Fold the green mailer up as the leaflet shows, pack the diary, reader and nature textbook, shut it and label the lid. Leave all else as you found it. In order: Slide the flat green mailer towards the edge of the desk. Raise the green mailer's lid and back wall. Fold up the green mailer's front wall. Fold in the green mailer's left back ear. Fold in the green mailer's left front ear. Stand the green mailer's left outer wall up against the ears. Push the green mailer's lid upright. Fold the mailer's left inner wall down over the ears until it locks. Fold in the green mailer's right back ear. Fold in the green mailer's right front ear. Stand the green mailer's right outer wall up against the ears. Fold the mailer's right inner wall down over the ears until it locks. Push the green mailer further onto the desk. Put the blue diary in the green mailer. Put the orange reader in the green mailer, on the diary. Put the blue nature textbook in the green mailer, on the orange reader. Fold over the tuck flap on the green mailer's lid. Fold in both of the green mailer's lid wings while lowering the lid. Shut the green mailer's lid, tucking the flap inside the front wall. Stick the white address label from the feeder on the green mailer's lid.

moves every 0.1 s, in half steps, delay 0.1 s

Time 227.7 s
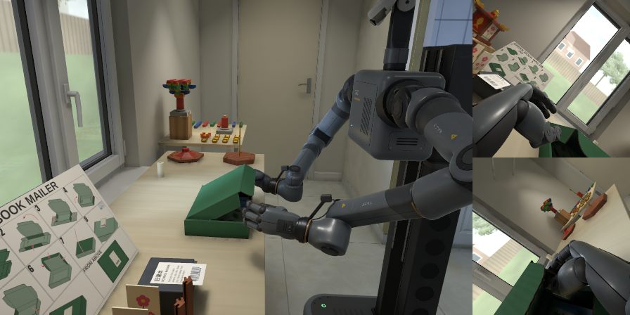C517 R503613546402493481481498598000t516539623i524554624m506555624r487548620e596583599 L516600453459510590590520539026t517474623i525432625m506432624r486432621e604544372

L494482505487532508500
L494484505488532509500
L492482507489532512500
L494484508489532512500
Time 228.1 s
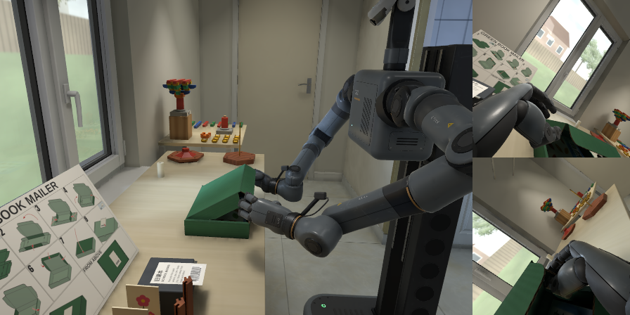C517 R503613546402493481481498598000t516539623i524554624m506555624r487548620e596583599 L516596454482518597595528513026t517474623i525432625m506432624r486432621e600539372

L496484509490532513500
L496484509489534514500
L496486512491534516500
L495488514494532515500
